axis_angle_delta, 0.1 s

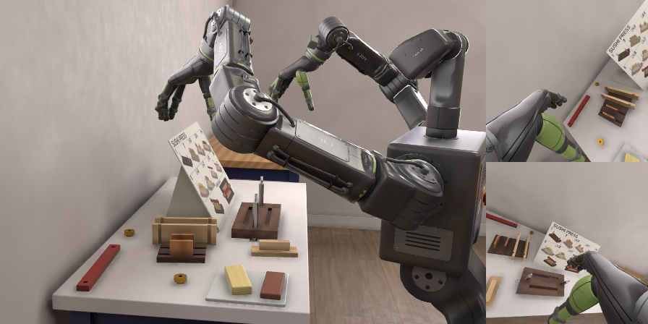R 440 -203 376, 0 -1 -100, 100 0 0, 96, tips 15 -12 123, 21 106 124, 4 106 125, -13 107 122, -28 104 102. L 518 175 375, 0 -1 -100, -100 0 0, 96, tips 15 12 123, 21 -106 124, 4 -106 125, -13 -107 122, -28 -104 102. Base. Camera -137 1177 528, 45 -87 -21, -88 -47 2

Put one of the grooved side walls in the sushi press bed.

right position: 0.4 -0.6 -0.3; rotation: 0.82 0.56 -0.13 0.5
left position: 0.4 -0.6 -0.1; rotation: 0.83 0.55 -0.07 0.4
base: 2.7 -3.2 -1.6
